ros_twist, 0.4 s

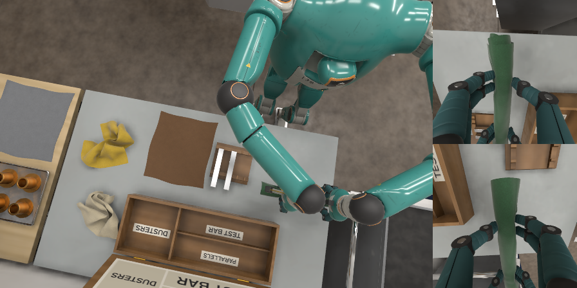R 562 -70 988, -1 1 -100, -100 0 1, 23, tips 0 -18 146, 12 23 147, -12 23 148. L 562 66 987, 0 1 -100, 100 -1 0, 24, tips 0 18 146, 12 -23 147, -12 -23 146. Base. Camera 576 -295 1804, -16 -3 -99, -20 98 0

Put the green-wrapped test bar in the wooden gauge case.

right_twist: {linear: {x: 0.000, y: 0.000, z: 0.000}, angular: {x: 0.00, y: 0.00, z: 0.00}}
right_gripper: {position: 0.008}
right_thumb: {thumb_x: 0.000, thumb_y: 0.000, thumb_z: 0.000}
right_index: {index_x: 0.000, index_y: 0.000, index_z: 0.000}
right_middle: {middle_x: 0.000, middle_y: 0.000, middle_z: 0.000}
left_twist: {linear: {x: 0.000, y: 0.000, z: 0.000}, angular: {x: 0.00, y: 0.00, z: 0.00}}
left_gripper: {position: 0.008}
left_thumb: {thumb_x: 0.000, thumb_y: 0.000, thumb_z: 0.000}
left_index: {index_x: 0.000, index_y: 0.000, index_z: 0.000}
left_middle: {middle_x: 0.000, middle_y: 0.000, middle_z: 0.000}
cmd_vel: {linear: {x: 0.012, y: -0.021}, angular: {z: 0.000}}
